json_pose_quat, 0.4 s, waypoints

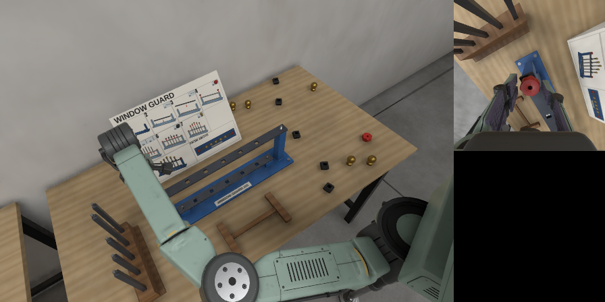R 790 203 201, 0 0 -100, 68 -73 0, 45. Base. Camera 350 318 874, 43 -42 -80, -78 -62 -9
{"arm": {"position": [0.790, 0.203, 0.201], "rotation": [0.001, -0.930, -0.367, 0.000], "gripper": 0.045}, "base": [0.000, 0.000, 0.000]}

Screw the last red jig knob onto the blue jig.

{"arm": {"position": [0.788, 0.200, 0.215], "rotation": [-0.001, -0.931, -0.366, -0.001], "gripper": 0.056}, "base": [-0.001, 0.000, 0.000]}
